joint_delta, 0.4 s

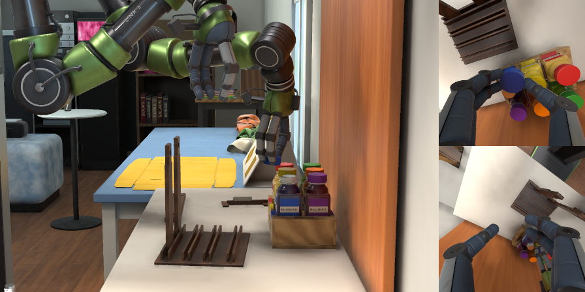R joints -5 1 134 -36 -108 -140, 438 -252 332, 0 0 -100, -57 82 0, 41, tips 0 -30 145, 12 28 147, -12 29 146. L joints -33 29 69 -33 -103 -93, 553 -33 180, -13 -7 -99, 45 88 -12, 29, tips 0 26 145, 12 -21 147, -12 -21 147. Torso joints 773. Base. Camera 475 -1487 425, -2 99 -15, 100 2 0

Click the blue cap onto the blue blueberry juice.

R499500500500499500501t500500500i500499500m500500500 L433554367359567592485t500479492i500518493m500517494 B500500500
